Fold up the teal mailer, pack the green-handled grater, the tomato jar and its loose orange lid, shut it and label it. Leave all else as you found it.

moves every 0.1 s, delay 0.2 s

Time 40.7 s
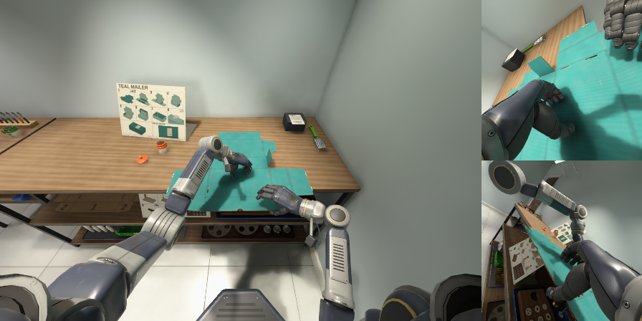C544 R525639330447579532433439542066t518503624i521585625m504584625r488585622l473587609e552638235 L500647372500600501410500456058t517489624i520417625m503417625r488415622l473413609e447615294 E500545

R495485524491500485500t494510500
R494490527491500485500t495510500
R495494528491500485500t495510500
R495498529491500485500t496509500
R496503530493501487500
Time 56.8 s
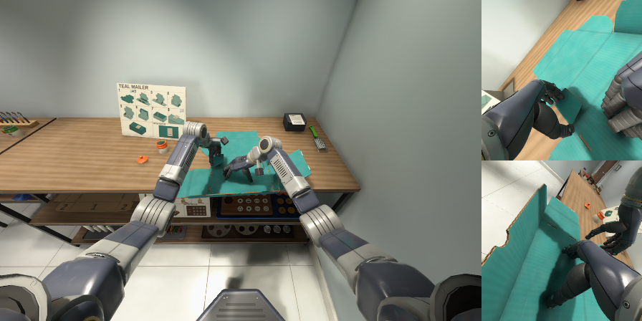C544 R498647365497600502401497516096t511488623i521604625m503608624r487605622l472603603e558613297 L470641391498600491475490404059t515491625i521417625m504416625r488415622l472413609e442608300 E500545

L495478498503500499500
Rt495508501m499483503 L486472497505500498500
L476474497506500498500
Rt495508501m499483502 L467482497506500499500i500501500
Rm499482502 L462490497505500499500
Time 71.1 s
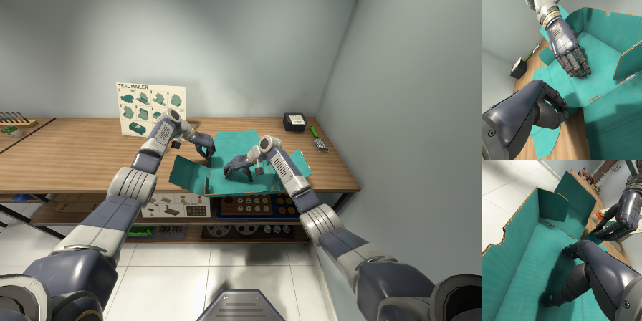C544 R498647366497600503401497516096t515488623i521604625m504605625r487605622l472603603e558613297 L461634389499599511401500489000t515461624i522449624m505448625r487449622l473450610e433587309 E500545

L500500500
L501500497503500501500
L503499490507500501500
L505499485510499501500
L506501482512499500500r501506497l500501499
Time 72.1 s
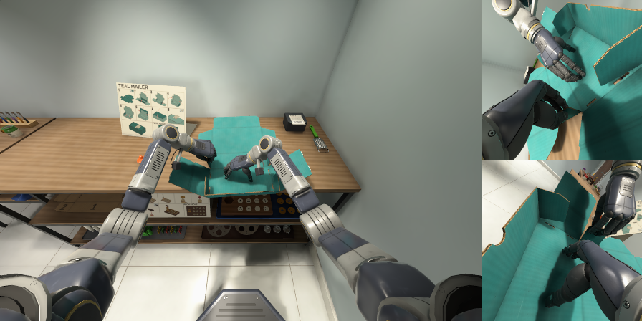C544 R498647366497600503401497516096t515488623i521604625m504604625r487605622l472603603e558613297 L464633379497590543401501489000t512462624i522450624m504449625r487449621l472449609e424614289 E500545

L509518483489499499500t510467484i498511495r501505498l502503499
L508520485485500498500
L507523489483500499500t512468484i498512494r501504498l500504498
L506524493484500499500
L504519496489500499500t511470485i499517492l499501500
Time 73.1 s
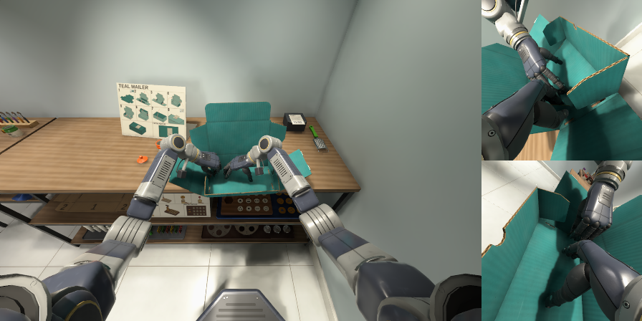C544 R498647366497600503401497516096t515488623i521604625m504604625r487605622l472603603e558613297 L469643370498597522401501489000t517459623i521446625m506449625r488452620l473452609e426615289 E500545

L501517499t501484494i498510496m499507497
L500521501t501487495i498510496m500506497
L500521502t499489496i499509496m501504498r500501500
Rt499506501 L499518501t498489496i499508497m501503499
L498518502
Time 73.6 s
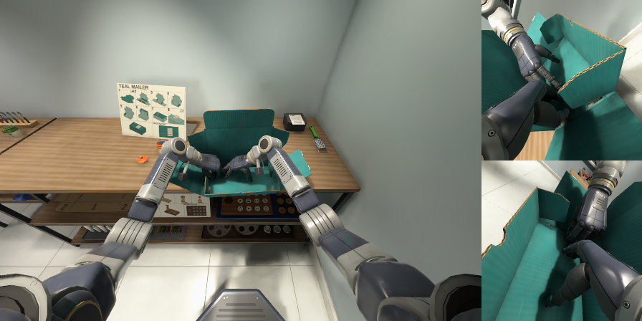C544 R498647367497600503401497516096t514488623i521604625m503605625r487605622l472603603e558613298 L469646370499597522401502489000t519459623i521445625m503450624r488452621l473452609e426616289 E500545

Rt500506501m503480502 Lt498489496i500506498l500499500
Lt498490496
Rt501506501 Lt498490497
Rt501505501
Lt497491497m500502499
Rm502485503
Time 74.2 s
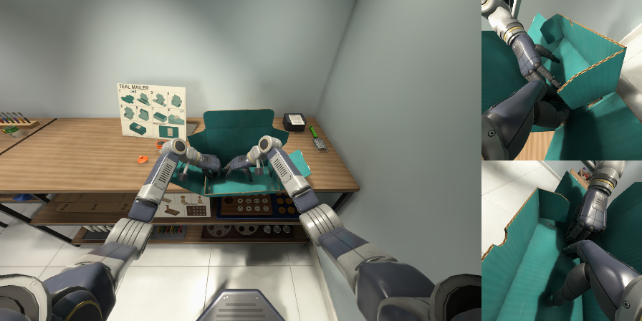C544 R498647367497600503401497516096t514489623i521604625m504602625r487605622l472603603e557613298 L469646370500597523401502489000t519460623i521446625m504450625r488453621l473451609e426616289 E500545

Rt502505501m501487503
Rm501489503
Rm501491503
Rt502504501m501492502
Rm501493502
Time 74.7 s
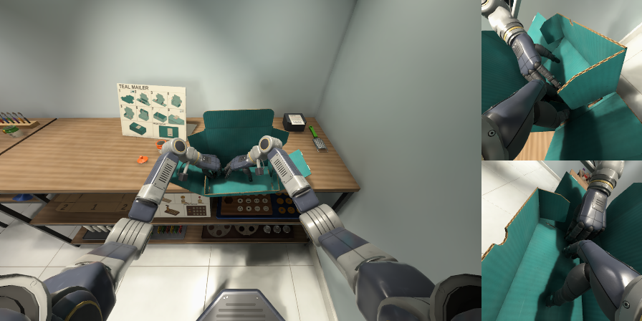C544 R498647367497600504401496516096t514490623i521604625m505599626r487605622l472603603e557613298 L469646370500597523401502489000t519460623i521446625m504450625r488453621l473451609e426616289 E500545

Rm501494502
Rm500495502
Rt503504501m500496502
Rm500498502
Rm500499502
Rm500500502
Rm500501502
Rt504504501
Rm500502502
Rm500503502
Rm500504501
Rt504503501m500505501
Rt505502501m500505501
Rm500506501
Rm499507501
Rt505502500m499508500
hold
Rm499509500
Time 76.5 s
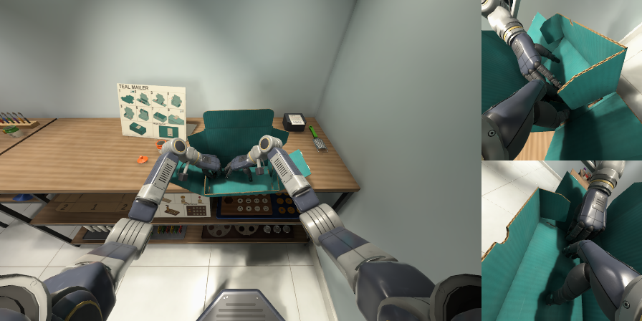C544 R498647367497600503401497515096t514491623i521604625m504601626r487605622l472603603e557613298 L469646370499597523401502489000t519460623i521446625m504450625r488453621l473451609e426616289 E500545

Rt506502501m499509500
Rm499510500
hold
Rm499511500
Rt506501500
Rt507501500m498512500
R501521498t507502500i500499500m498511499r500499500 Lt498489496
R504504499t507499500i500502499m498515499r500502500l500502499 Lt499480492i499511496m500505498r500502499
R508482501m498514499e507492506 Lt501471485i499516493m500508496r501503499l500501500
R511459504t502497500m500508499 Lt501470485
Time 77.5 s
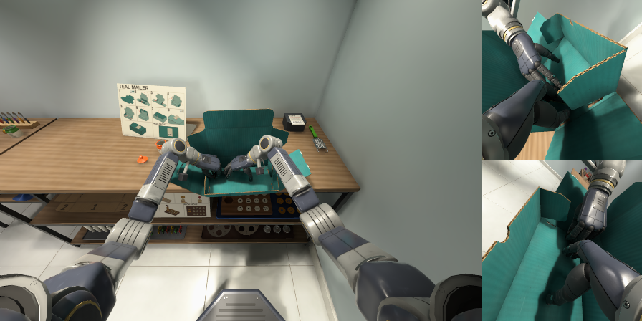C544 R499647367498600503401498515096t515493623i521603625m504603625r487604622l472603603e557613298 L469646370499597523401502489000t519460623i521446625m504450625r488453621l473451609e426616289 E500545

R514448503499502500500t496497500m501494501
R522452498500506502500t494497500m502490501
R530458494501509503500t495501501i500502500m501488501r500497500l500498501
R536463492500511504500m501492500
R537466492500512504500t499502501m500496500
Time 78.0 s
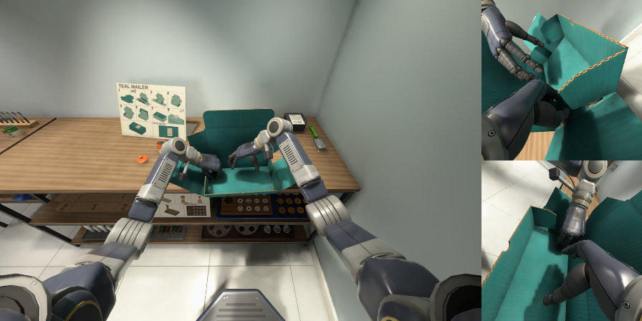C544 R507627366498600501402498519096t518489623i521601626m503611625r487607622l472605602e562608301 L469646369500598522401502489000t519459623i521446624m503451624r489454621l473452609e426616288 E500545

R539475493501515504500
R542485494501517503500
R544491496501518503500
R544493496501518503500
R545497495501516502500e517510482
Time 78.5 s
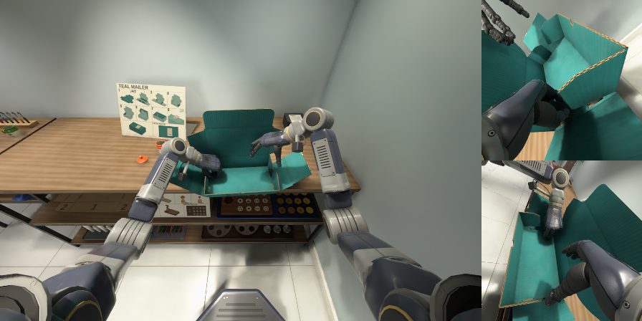C544 R530610361491599505412489547096t515490624i521603625m504604625r487604622l472603603e574613293 L469646370500598522401502489000t519459623i521446624m503451624r489455621l473452609e426616288 E500545

R546501495502514502500
R547508495503512503500
R548514494504510503500
R549516493504509503500
R548517493503509503500
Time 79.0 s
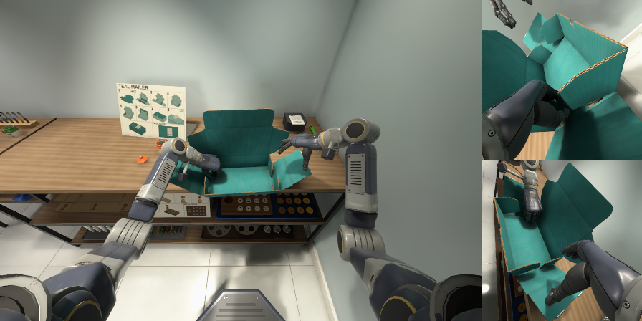C544 R553610359488598512428483567096t515490624i521603625m504604625r487604622l472603603e581618284 L469646370500598522401502489000t519459623i521446624m503451624r489455621l473452609e426616288 E500545

R548517494503509503500
R548517494504509503500
R543521494505509504500
R535528495506508504500
R519539496507506505500
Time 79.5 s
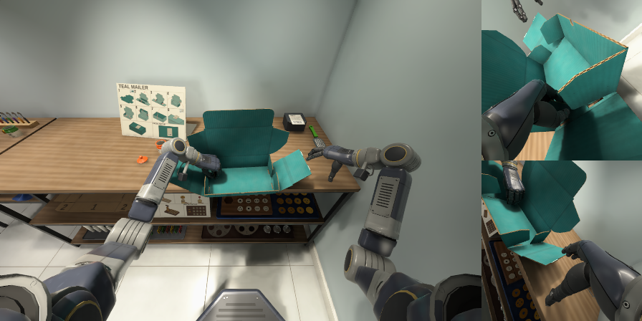C544 R581618355484596522443473577096t515490624i521603625m504604625r487604622l472603603e583625272 L469646370500598522401502489000t519459623i521446624m503451624r489455621l473452609e426616288 E500545

R500547497509505506500
R478531496508507504500
R458504495505511501500
R448487494503513500500
R447483494503513501500
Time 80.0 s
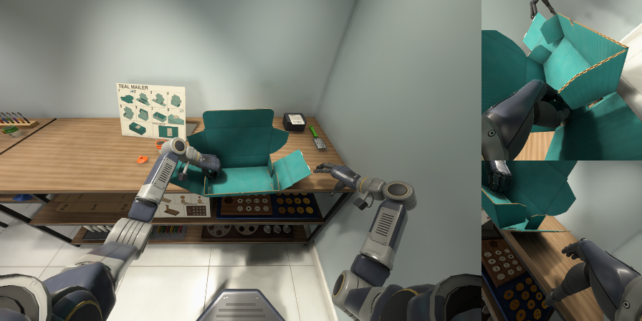C544 R586636352478590538457456579096t515490624i521603625m504603625r487604622l472603603e571634258 L469646370500598522401502489000t519459623i521446624m503451624r489455620l473452609e426616288 E500545

R447484494503513501500
R447486495502513501500
R447489496502513501500i501500500
R446493497502513501500
R453497498502508500500
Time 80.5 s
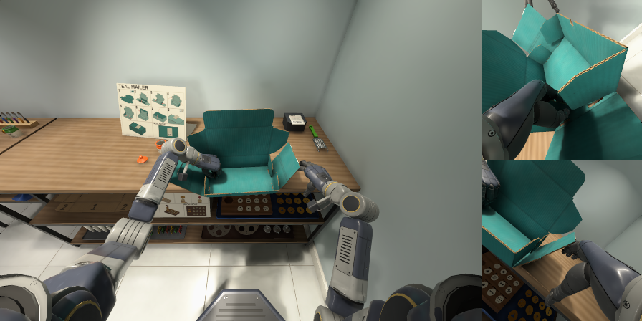C544 R557627349489587548481451585096t515490624i519603625m504603625r487604622l472603603e554638239 L469646370500598522401502489000t519459623i521447624m503452624r489455620l473452609e426616289 E500545

R469500500502503499500i503501500
R479503503499500498500 L498523501498500502500
R482503505497498498500i503501500 L498523500
R483502514494496498500i503501500
R482501526491493497500
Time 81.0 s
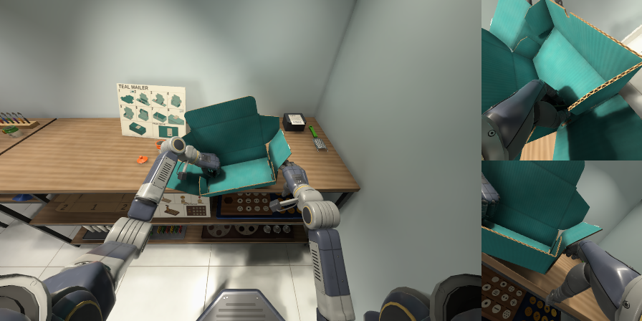C544 R540625347493585552492447585096t515491624i520603625m504603625r487604622l472603603e553638235 L469645370500597522401503489000t520461624i521448623m503453623r489455620l473452609e426616289 E500545

R482502531490492497500
R480506530491491497500i505500500e518493547
R479509521492491496500i505499501 L501522497
R480512509491491495500i506496502 L502517496
R481512502492492495500i508494503 L504515496
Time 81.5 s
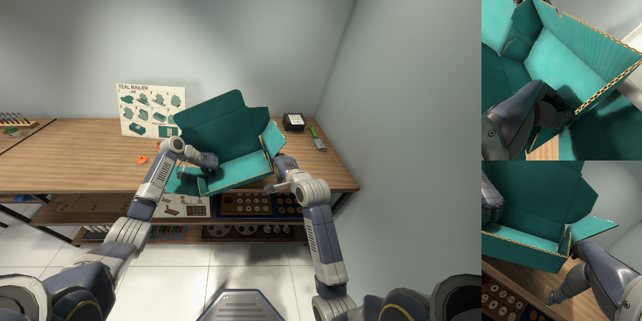C544 R534624357489589544484455588096t515491624i517607623m504603625r487604622l472603603e560637253 L467645371499597523401502488000t521464625i520452622m504457621r489456620l473452609e425615289 E500545

Ri510491504
R485510499i511489505
Ri512487505
R486509500494495495500i512485505
Ri512484506
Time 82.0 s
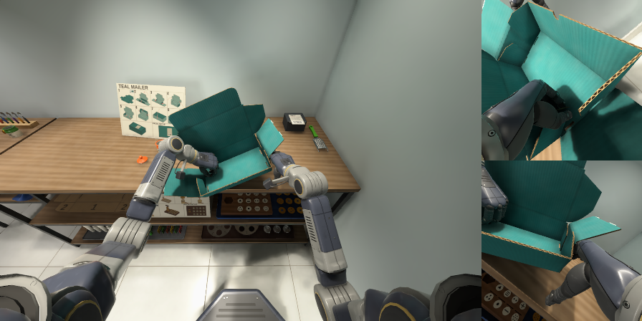C544 R532625359488591540481458589096t515491624i515610622m503604625r487604622l472603603e562636257 L466645371498597523401501487000t522465625i520453621m504458621r489456620l473452609e425615288 E500545

R486512499491493494500i513483506 L507511495
R485516499486490493500i513481506 L507506495
R481518499483488492500i513479507 L508504495
R477517499481488491500i513477507
R476516498481487491500i512476507
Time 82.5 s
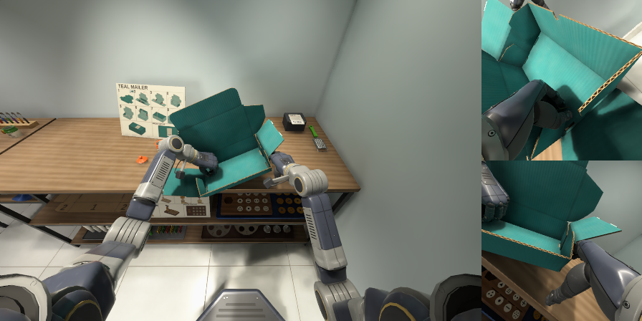C544 R532626359488593536478463590096t515491624i516611622m504604625r487604622l472603603e562635259 L466644371498597522401501487000t522466625i520454622m504458621r489456620l473452609e425615288 E500545

R476514497483486491500i512479506 Lt497462482
R480514491486483491500i512480505
R485512484488478492500i514482504
R489510483489474493500i515484504
R491508487490473493500t500504501i513492502m500498500r500498500
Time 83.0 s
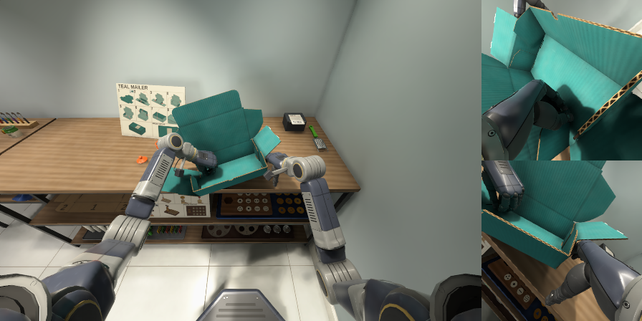C544 R531629358491598518463480591096t515491624i516600626m504603625r487604622l472603603e566632268 L465642371496597522401498487000t521472626i520455621m504458621r489456620l473452609e424614289 E500545

R492506494491474494500t500506501i507504499m500495500r500496500l500499501
R496503502493475495500t500506501i500513497r500496500l500497502 Lt505463482i499507497m501504498l500501500
R498501506495476496500t500504500i499516497m500495500r500496500l500493504 L504514497t505465483
R499501508497477497500t500503499i501513497m500495500r500496500l500492504 L504518497
R501500509499479499500t500503500i501508498m500495500r500496500l500497502 L502519498m501502499r499498500l499499500
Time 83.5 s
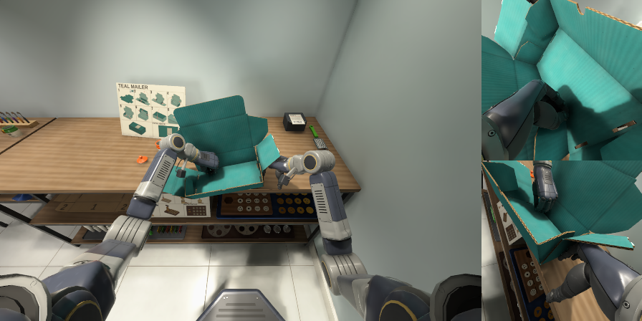C544 R532632354493599507430490570080t515496625i520583628m504599625r488600622l472601604e571627275 L468644369497598522401500488000t514460624i521455621m504455622r489456620l475453609e426615288 E500545

R503500508500480500500t500504500i501503499m500495500r500496500l500497501 L501516499t507472485m501503498l500496500
R503500508500480500500t500505500i501499499m500495500r500496500l500496502 L500514499t507474486
R502501509500480500500i501497500m501495500r500496500l500495502 Li498507497r500499500
R502503511500481501500t500504500m501495500r500496500l500497501 L500514499
R501503510500481501500t500504500i500495500m501495500r500496500l500495501
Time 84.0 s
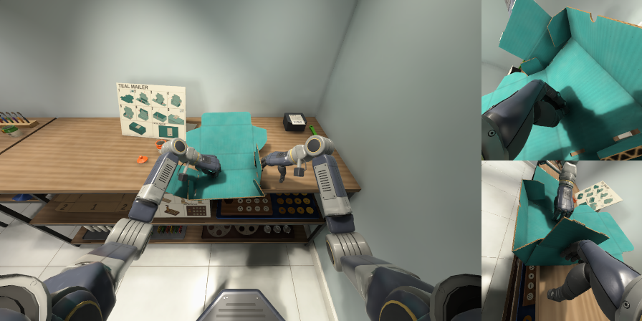C544 R532632358493600504410492542075t515501625i521590626m503592625r488594622l473592608e574621284 L469647370499598522401501489000t513454622i522456621m504453624r488454620l473450609e426616288 E500545

R500503509500481500500t500504500m500495500r500495500l500496500
R500503509500482500500t500504500m500495500r500493500l500496500
R499504508500486500500t500504500i500495500m500495500r500495500l500497499
R498504506500491500500t500504500i500495500m500495500r500495500l500496500
R497505505500495500500t500504500i500495500m500496500r500495500l500496500
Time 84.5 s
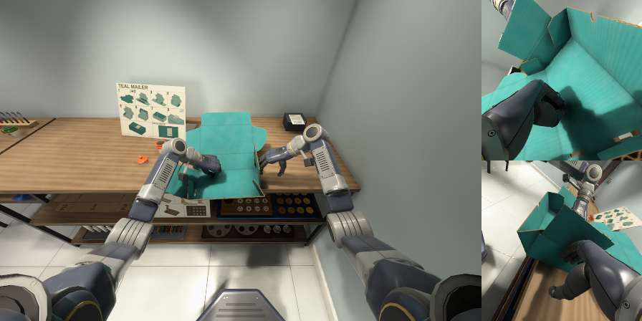C544 R533633364490600501401490505061t515508625i521584625m504582626r488586622l473585609e574610296 L469647370499598522401501489000t512453621i521457621m504452624r488453620l473448609e426616288 E500545

R498507504t500506500i500495500m500495500r500495500l500495500
R498508504500500500500t500504500i500495500r500495500
R499508504t500506500i500495500m500495500r500495500l500496500
R499507504i500495500r500495500l500496500
R499507504500500501500t500506500i500495500m500496500r500495500l500495500
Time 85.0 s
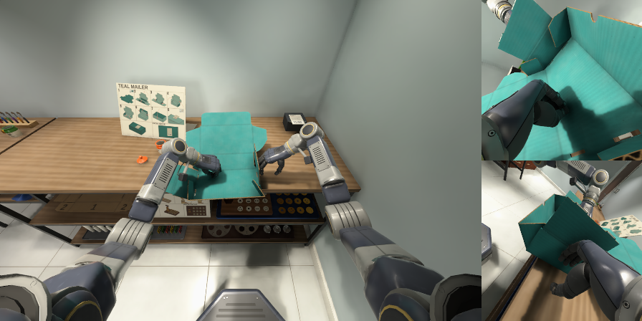C544 R532636366489599500401489499047t515514625i521577626m504575626r488579622l473578609e573608298 L469647370499598522401501489000t512453621i521457621m504452624r488453620l473448609e426616288 E500545

R500507504i500495500m500497500r500495500l500495500
R501507504t500505500i500494500m500495500r500495500l500495500
R502507504500500500500t500505500r500495500l500496500
R503507504500501501500t500505500i500494500m500495500r500495500l500495500
R503506503t500505500r500495500l500496500
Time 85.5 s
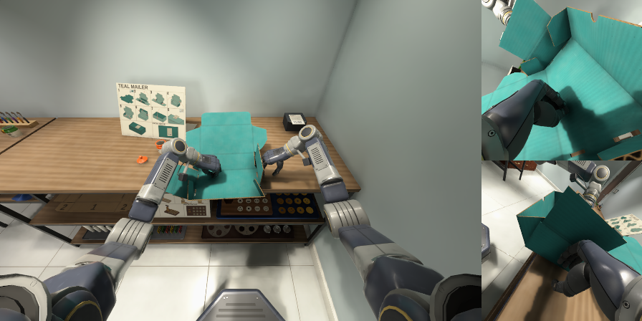C544 R532640368488599500401488499033t515521625i521569626m504569625r488572622l473572609e572607299 L469647370499598522401501489000t512453621i521457621m504452624r488453620l473448609e426616288 E500545

R504506503500500501500t500505500i500495500m500495500r500495500l500495500
R504506503t500505500i500496500r500494500l500496500
R504505503t500505500i500495500m500495500r500494500l500495500
R504504503500500500500t500505500i500496500r500494500l500496500
R504504504500500501500t499505500i500495500m500495500r500494500l500495500
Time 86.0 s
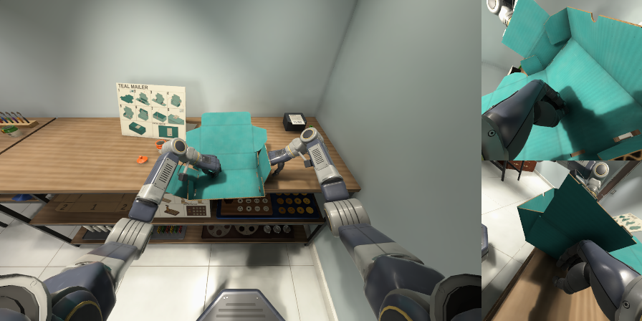C544 R534643370486599500401486499019t515528625i521562626m504561625r488564622l472565609e572606299 L469647370499598522401501489000t512453621i521457621m504452624r488453620l473448609e426616288 E500545

R504503504t499505500i500494500m500495500r500494500l500495500
R503502503t500505500i500494500m500495500r500494500l500495500
R501502502500500500500t500506500i500494500m500495500r500494500l500495500
R500501501t500506500l500495500
Rt500506500
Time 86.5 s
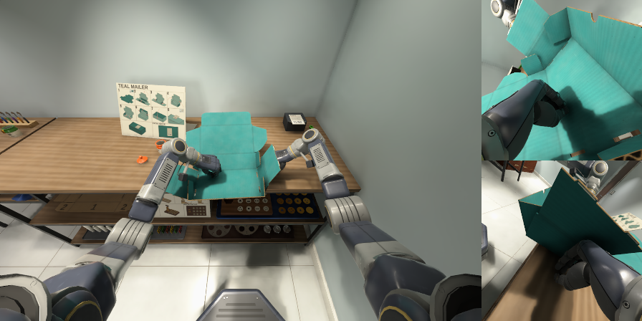C544 R536645371485599500401485499004t515535625i521554626m504554625r488555622l472557609e572605300 L469647369499598522401501489000t512453621i521457621m504452624r488453620l473448609e426616288 E500545

Rt500504499i500497499m500498500
Rt501511496i499493497m500497498
Rt501512495m500497498
Rt501507497i499496498m500498499
Rt501503499i500497499m500499500
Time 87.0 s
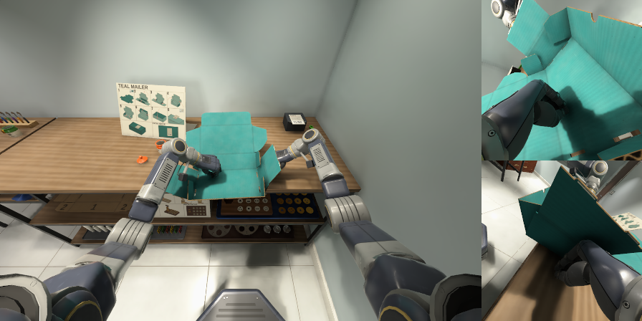C544 R537645371485599500401485499000t515542624i521551626m504550625r488551622l472552609e572604300 L469647369499598522401501489000t512453621i521457621m504452624r488453620l473448609e426616288 E500545

R507498500t501502499i500498499m500501500r500501500l500501500
R527492500500503498500t500495500i500505500m500507500r499508500l499507501
R542485500500504496500t500486500i501513501m500513501r500513500l500514501
R544478499500503497500t500482501i501518501m500516501r500515500l501516500
R539472498499502498500i500514500m500512500r501510499l501510499 L500510499t506479489i499504498m500504498r500497501l499498500
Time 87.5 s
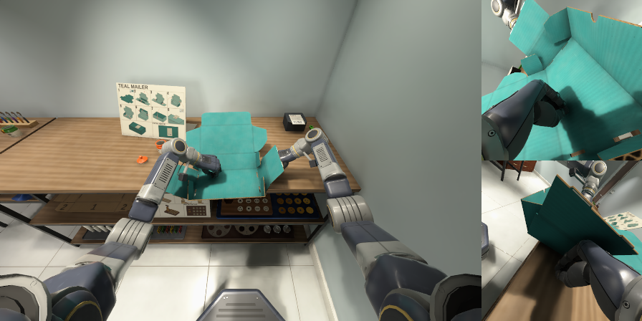C544 R542644371486599500401486501000t515541624i521552626m504551625r488552622l472554609e575604300 L469647369499598522401501489000t512453621i521457621m504452624r488453620l473448609e427616288 E500545

R533464498i499508499m500509499r500509500l501507499 L500501500t504500499i501486504m500488502r499486503l497487503
R524458499500501499500m500505500l500505500e516479505 L502492500499500500500t502531504i502464506m498465504r498466504l498471502
R514453499m500503500l500504500 L507487498497498499500t501546504i503453504m498458502r499457501l498464499
R502451498r500501500 L511487495495497499500t502543503i500463501m500470500r501467499l501474497
R488453500501499499500 L514492492494497499500t501525499i498480498m502486498l501483496
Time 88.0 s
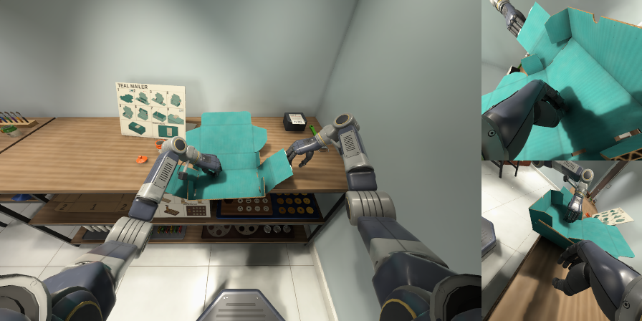C545 R562626370489599501401489505031t515524625i521570625m504569625r488570622l473571609e585596299 L469646369498598520401500489000t513456622i522445625m503440626r487439623l471436612e426615287 E500545

R473463503503499498500 L515496492494496499500m502493499r501494498l502491497
R459480506506499496500 L516498492493496499500m501495499
R451494506509499495500 L516499491492496499500i500499500
R448500506510498494500 L516499491493496499500e504497505
R457501505509499495500 L513499493494496499500
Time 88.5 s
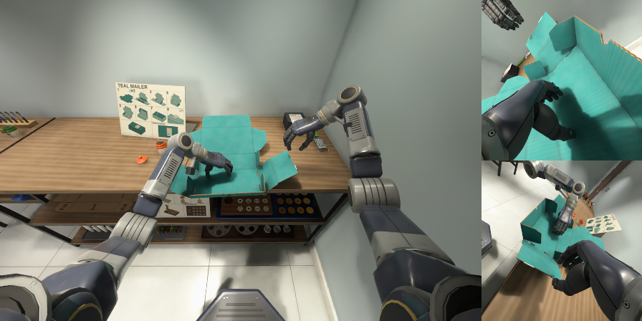C545 R553606372493600506400493503032t515523625i521570625m504570625r488571622l472573609e582589304 L477642365499600509402501482078t515500624i521406625m504407626r488406622l472405607e429614290 E500545

R477500502 L507499495
hold
hold
hold
R500500499
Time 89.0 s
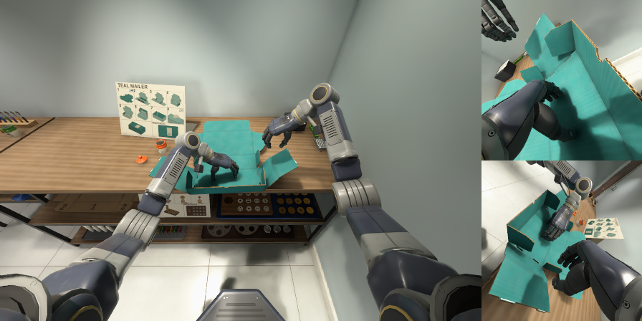C545 R536606375499599517400499502032t515523625i521570625m504570625r488571622l472573609e575593305 L483641362500600500403500477080t515501624i521406625m504406625r488406621l473404607e431613291 E500545

hold
R500499498 L499499498
hold
L499499498
hold
hold
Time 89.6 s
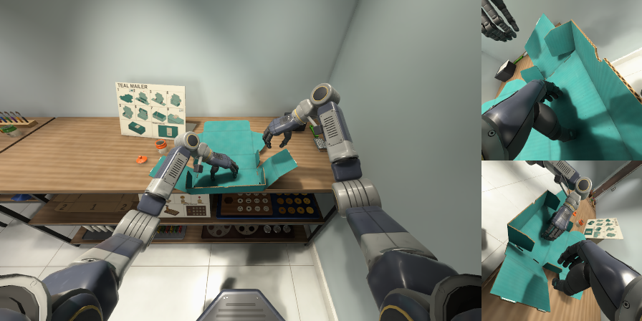C545 R536605375499599517400499502032t515523625i521570625m504570625r488571622l472573609e575593305 L482641362500600500403500477080t515501624i521406625m504406625r488406621l473404607e430613291 E500545

R488513502506498500500 L500507499
R476527505511497500500e495521491 L499514499
R473533506512497500500 L499517500
R476533506511498500500 L499516500
R483535505507499500500 L500516499
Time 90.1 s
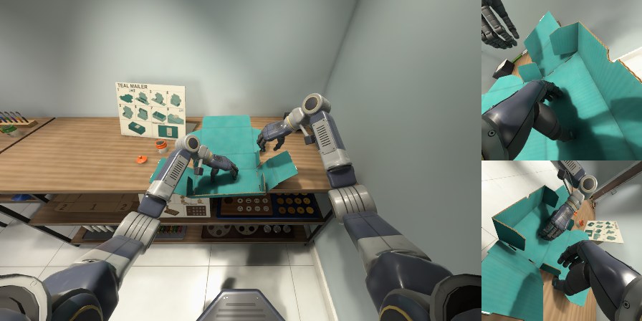C545 R529613377498596527400499499032t515523625i521570625m504570625r488571622l472573609e574598303 L482645362500600500403500477080t515501624i521406625m504406625r488406621l473404607e431614290 E500545

R490535505503499500500 L499522498
R494530506 L498523499
R496523506 Lm499497501
R498513504 Lt500497501
L497523498i500499500m499496502
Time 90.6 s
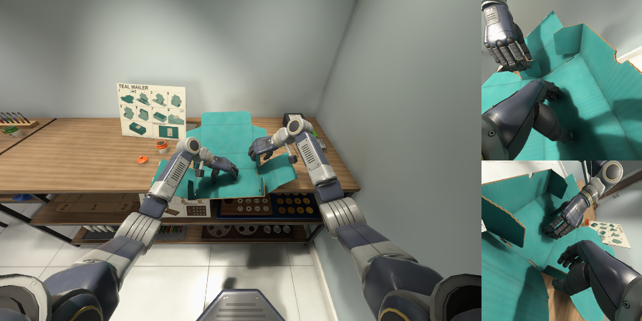C544 R522630382498593536400499496032t515523625i521570625m504570625r488571622l472573609e570607300 L482647364501600502403501477081t515503624i521407625m505408624r488406621l473404607e431615292 E500545

Lt500496501
Rt500506500i500496500m500496500r500496500l500496500 Lm498495502
Rt500507500i500495500m500495500r500495500l500495500 Lt499495501i500498500m498494502
Ri500495500r500495500l500495500
Rt500506500i500495500m500495500r500495500l500495500 Li499498500m498493502
Rt500506500i500495500m500495500r500495500l500495500 Lt499495501
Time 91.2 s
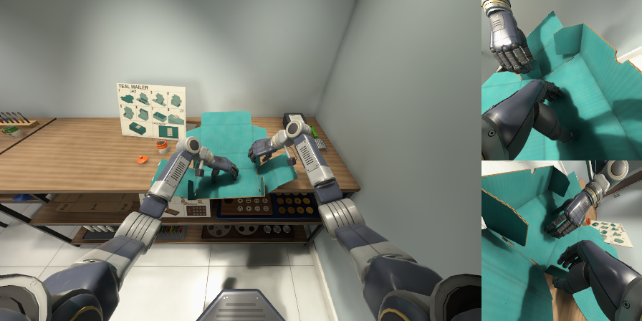C544 R522632382498593536400499496025t515527625i521567625m504567625r488568622l472570609e569608300 L482647364501600502403501477080t515503624i521407626m505408625r488406621l473404607e431615292 E500545

Ri500495500m500495500r500495500l500495500 Lt499494501m498493502
Rt500506500i500495500m500495500r500495500l500495500 Lt499494500i500499499m497492501
Rt500506500i500495500m500495500r500495500l500495500 Li500501500m497492502
Rt500506500i500495500m500495500r500495500l500494500 Lt499493500m497491502
Rt500506500i500494500m500495500r500494500l500494500
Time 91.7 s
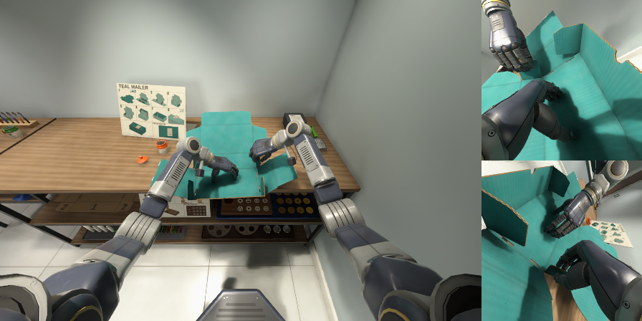C544 R522632382498593536400499496008t515536625i521559626m504559625r488560622l472562609e570608300 L482647364500600502403501477081t515502624i520405625m505407624r488406621l473404607e431615292 E500545

Ri500494500m500495500r500494500l500494500 Lt499493501i501501500m497491502
Rt500503499i500498500m500499500r500499499l500495500
R500502502t502516493i499494497m500498498r500497499 Li501501500
Rt504529486i499489494m500495496r501496498 Lt499493501m497491502
Rt505535481i499484492m500492495r501495498
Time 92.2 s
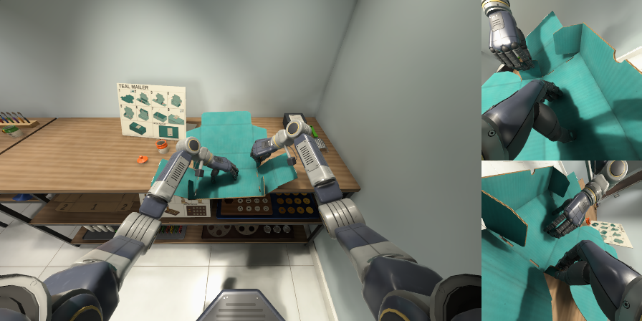C544 R522632382498593536400499496000t515539626i521553626m504555626r487555622l472554609e570608300 L482647364501600502403501477080t515502624i521406625m504407625r488406621l473404607e431615292 E500545

Rt505533483r501494497l501498499 Lm496490502
Rm501491496l502497499 Lt499493502
R499503497502501500500 Lt499492502
R496505488507501500500m501492496
R494508481507501501500r501495498
